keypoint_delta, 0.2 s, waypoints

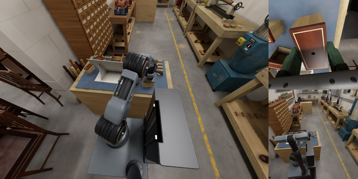R 139 642 580, 0 100 0, 2 0 -100, 56. Base. Head -86 54. Camera 1549, 0 81 58, 100 0 0

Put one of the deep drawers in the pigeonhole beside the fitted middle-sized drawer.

R464461495494500490507500511 B500500500
